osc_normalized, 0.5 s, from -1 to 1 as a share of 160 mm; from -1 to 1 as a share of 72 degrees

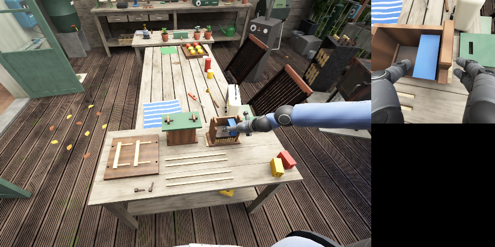R 744 -382 110, 58 17 -79, 10 -99 -14, 107, tips 0 -65 176, 15 64 178, -15 64 178. Base. Camera 135 -18 863, 68 -7 -73, -11 -99 -1

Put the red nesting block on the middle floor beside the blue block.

[-0.191, -0.004, 0.055, -0.008, 0.012, -0.003, -0.40, 0.000, 0.000, 0.000, 0.000, 0.000, 0.000, 0.000, 0.000, 0.000, 0.000, 0.000, 0.000]
